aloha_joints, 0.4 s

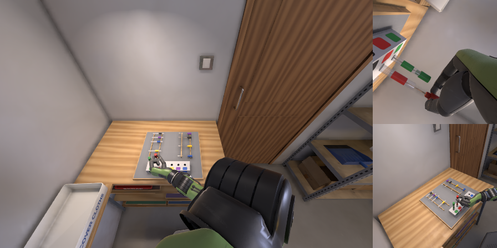R joints -24 12 107 8 -79, 460 -241 150, 85 -53 0, 53 85 1, 4, tips 15 33 125, 16 60 126, 6 44 72, -10 40 64. Torso joints 800. Base. Head -51 44. Camera 102 -64 759, 45 -56 -69, -78 -63 0
[-0.419, 0.202, 1.874, 0.133, -1.376, 0.04, 0.015, 0.033, 0.125, 0.016, 0.060, 0.126, 0.006, 0.044, 0.072, -0.010, 0.040, 0.064, 0.800, 0.000, 0.000, 0.000, -0.888, 0.768]

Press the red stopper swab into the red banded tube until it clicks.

[-0.404, 0.184, 1.796, 0.195, -1.392, 0.00, 0.015, 0.035, 0.124, 0.016, 0.057, 0.125, 0.006, 0.044, 0.072, -0.010, 0.040, 0.064, 0.800, 0.000, 0.000, 0.000, -0.888, 0.768]
